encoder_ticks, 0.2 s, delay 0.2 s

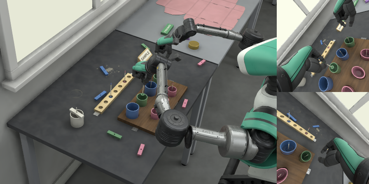R joints 93 54 -66 101 61 -80 44, 618 -226 138, -1 1 -100, 100 -1 -1, 6, tips 15 32 125, 15 62 126, 7 44 74, -10 40 66, -22 39 60. L joints 114 30 -91 94 74 -59 40, 609 -11 147, 7 -4 -100, -86 50 -8, 0, tips 15 -38 124, 16 -54 126, 7 -43 72, -10 -40 64, -22 -39 58. Torso joints 157. Base. Camera 88 1191 1191, 31 -70 -65, -89 -46 7
3110,2663,1303,3194,2746,1139,2548,6,15,32,125,15,62,126,7,44,74,-10,40,66,-22,39,60,3345,2393,1009,3116,2885,1376,2504,0,15,-38,124,16,-54,126,7,-43,72,-10,-40,64,-22,-39,58,157,0,0,2048

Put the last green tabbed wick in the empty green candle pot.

3110,2663,1302,3194,2746,1139,2548,7,15,31,125,15,62,126,7,44,74,-10,40,66,-21,39,60,3303,2406,989,3144,2810,1420,2545,0,15,-41,124,17,-51,125,7,-43,72,-10,-40,64,-21,-39,57,157,0,0,2048
